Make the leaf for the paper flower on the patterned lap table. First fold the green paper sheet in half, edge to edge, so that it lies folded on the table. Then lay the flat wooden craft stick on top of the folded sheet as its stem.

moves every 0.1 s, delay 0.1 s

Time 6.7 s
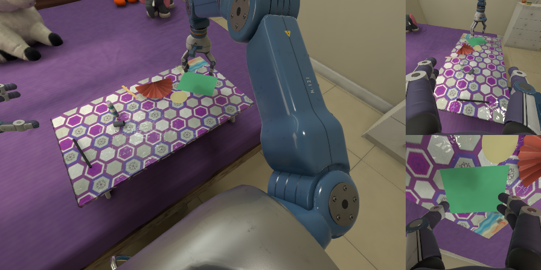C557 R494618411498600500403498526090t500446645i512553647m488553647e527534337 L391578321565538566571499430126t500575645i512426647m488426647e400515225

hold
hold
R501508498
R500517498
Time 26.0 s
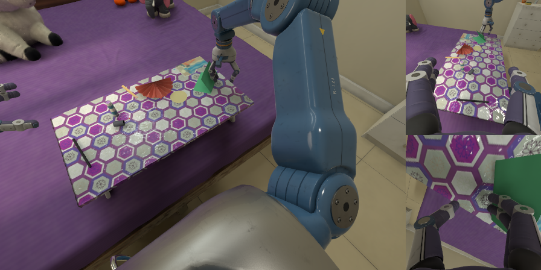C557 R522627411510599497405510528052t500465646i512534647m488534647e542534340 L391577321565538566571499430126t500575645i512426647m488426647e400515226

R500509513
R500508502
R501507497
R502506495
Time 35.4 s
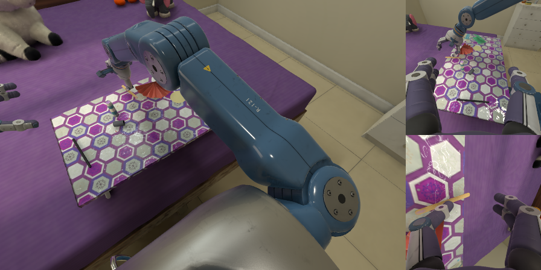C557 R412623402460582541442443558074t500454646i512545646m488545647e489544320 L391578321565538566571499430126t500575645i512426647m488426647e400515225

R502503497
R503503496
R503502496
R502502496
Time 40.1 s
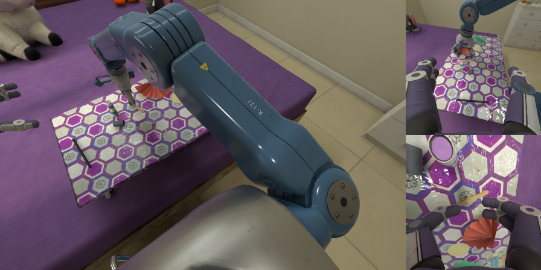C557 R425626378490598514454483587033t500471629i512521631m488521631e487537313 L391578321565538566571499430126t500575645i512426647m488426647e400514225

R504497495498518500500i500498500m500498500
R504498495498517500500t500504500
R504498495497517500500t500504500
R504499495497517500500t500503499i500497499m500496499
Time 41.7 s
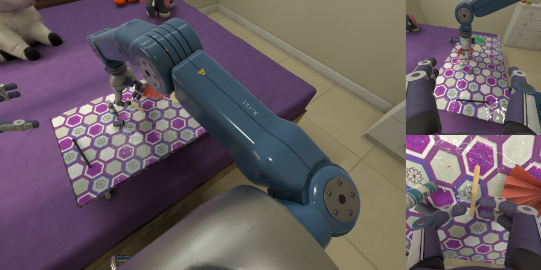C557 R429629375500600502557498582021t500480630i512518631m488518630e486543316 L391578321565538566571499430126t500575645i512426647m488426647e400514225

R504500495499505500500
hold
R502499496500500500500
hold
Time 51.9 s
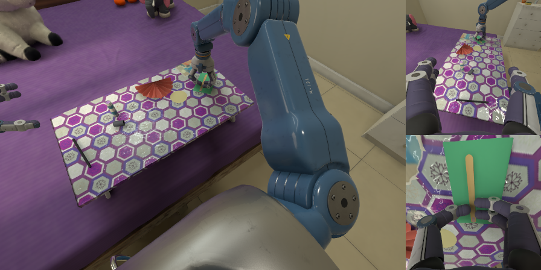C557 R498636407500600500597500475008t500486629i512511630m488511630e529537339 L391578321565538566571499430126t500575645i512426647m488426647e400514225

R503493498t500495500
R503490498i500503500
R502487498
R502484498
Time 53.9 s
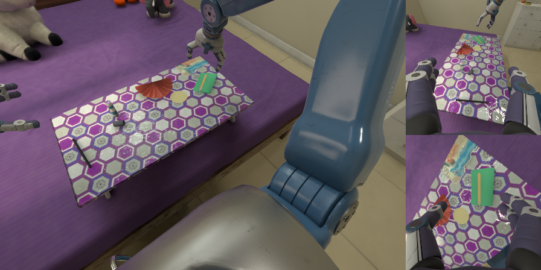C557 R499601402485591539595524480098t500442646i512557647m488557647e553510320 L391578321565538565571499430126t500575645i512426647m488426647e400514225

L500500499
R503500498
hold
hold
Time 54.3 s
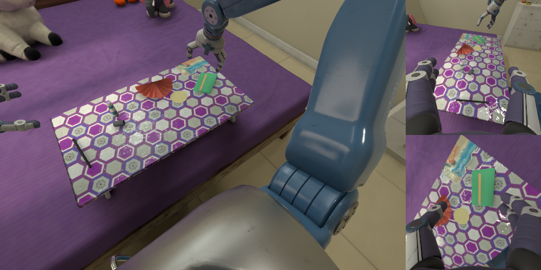C557 R500601402485591539595524480098t500442646i512557647m488557647e555509319 L391578321565538566571499430126t500575645i512426647m488426647e400514225

hold
hold
hold
hold
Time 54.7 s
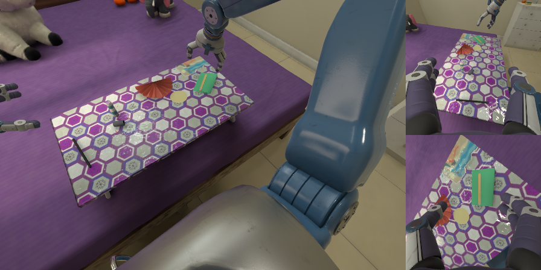C557 R500601402485591539595524480098t500442646i512557647m488557647e555509319 L391578321565538566571499430126t500575645i512426647m488426647e400514225

hold
hold
hold
hold
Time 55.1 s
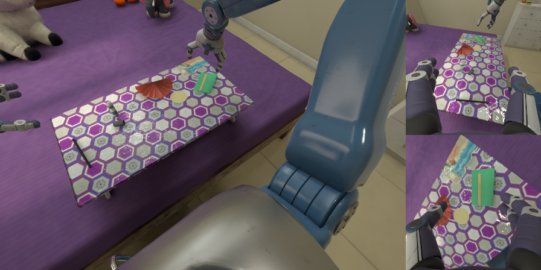C557 R500601402485591539595524480098t500442646i512557647m488557647e555509319 L391578321565538566571499430126t500575645i512426647m488426647e400514225

done
